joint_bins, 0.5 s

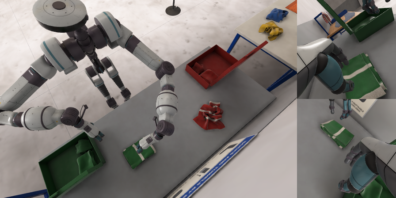R joints 77 79 -68 138 54 -67 52, 510 -282 990, -11 -2 -99, 97 20 -11, 56, tips 21 20 154, 30 96 155, 6 96 154. L joints 81 24 -62 74 100 -64 -55, 781 -64 945, 1 -23 -97, 1 97 -23, 50, tips 21 -23 153, 30 -93 155, 6 -93 154. Torso joints 499. Base. Camera 942 -53 1988, -38 20 -90, 58 81 -7

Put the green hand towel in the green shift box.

128 128 128 128 128 128 128 120 128 128 128 128 128 128 128 128 128 125 131 130 129 129 127 125 107 128 128 128 128 128 128 128 128 128 128 128 128 128
